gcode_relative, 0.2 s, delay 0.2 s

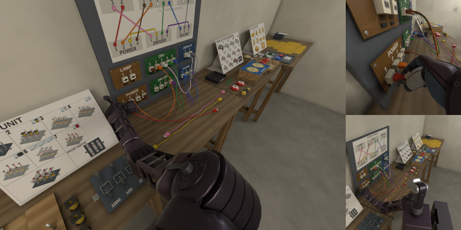R 600 -500 966, 65 -29 -70, -39 -92 2, 5, tips 13 28 104, 13 54 105, 6 38 53, -9 36 47, -18 35 42. Base. Head -63 43. Camera 85 -75 1479, 34 -65 -68, -89 -46 0

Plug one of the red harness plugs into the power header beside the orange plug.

G91 G1 X0.4 Y-0.2 Z-2.1 A-0.7 B-2.4 C-0.1 S0.0
